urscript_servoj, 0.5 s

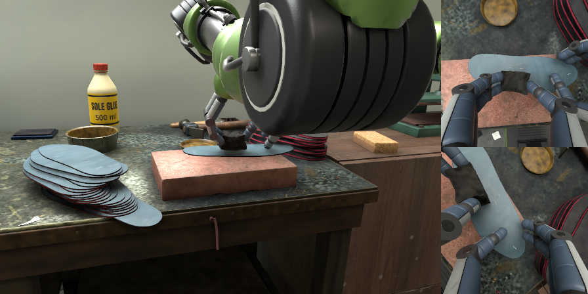R joints -22 18 79 36 -101 45, 556 54 64, 34 26 -90, 87 -46 19, 24, tips 0 -21 146, 12 20 147, -12 20 147. L joints 1 0 103 42 -91 80, 531 148 82, 34 -4 -94, -13 -99 0, 36, tips 0 27 146, 12 -26 147, -12 -26 147. Torso joints 560. Camera -94 360 259, 92 -27 -30, -28 -96 2
servoj([-0.3804, 0.3138, 1.3760, 0.6201, -1.7620, 0.7829]) # right
rq_move(207) # right
set_thumb([0.000, -0.021, 0.146]) # right
set_index([0.012, 0.020, 0.147]) # right
set_middle([-0.012, 0.020, 0.147]) # right
servoj([0.0175, 0.0083, 1.8032, 0.7402, -1.5805, 1.3883]) # left
rq_move(181) # left
set_thumb([0.000, 0.027, 0.146]) # left
set_index([0.012, -0.026, 0.147]) # left
set_middle([-0.012, -0.026, 0.147]) # left
set_torso([0.560])

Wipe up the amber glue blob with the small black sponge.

servoj([-0.3822, 0.3132, 1.3671, 0.6156, -1.7550, 0.7798]) # right
rq_move(198) # right
set_thumb([0.000, -0.026, 0.147]) # right
servoj([0.0334, 0.0002, 1.7683, 0.7437, -1.5594, 1.3486]) # left
rq_move(187) # left
set_thumb([0.000, 0.026, 0.146]) # left
set_index([0.012, -0.025, 0.146]) # left
set_middle([-0.012, -0.024, 0.146]) # left
